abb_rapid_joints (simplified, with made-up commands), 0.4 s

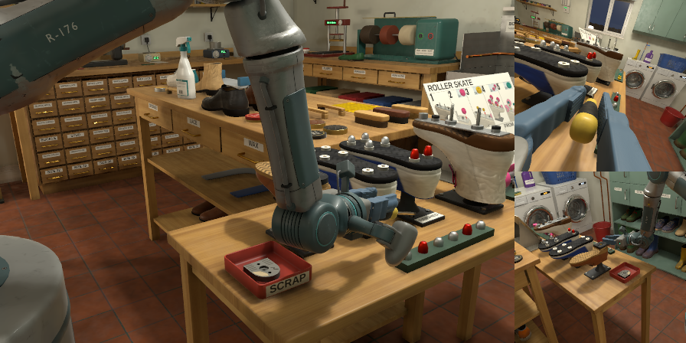R joints 36 58 111 153 71 8, 658 -331 122, 97 -19 -16, -20 -98 -4, 25. Torso joints 176. Camera -144 -575 447, 79 53 -31, 55 -84 -3
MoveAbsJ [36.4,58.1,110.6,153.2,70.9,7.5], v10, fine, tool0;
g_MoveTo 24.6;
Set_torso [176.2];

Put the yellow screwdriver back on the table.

MoveAbsJ [34.5,60.7,109.7,155.8,70.3,3.8], v80, fine, tool0;
g_MoveTo 15.6;
